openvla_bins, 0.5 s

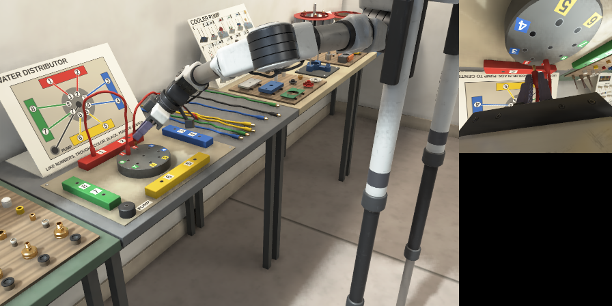R -261 -55 1291, -70 64 33, 1 47 -88, 12. Base. Camera 641, -2 -88 -47

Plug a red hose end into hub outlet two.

129 137 134 128 130 129 0 128 128 128
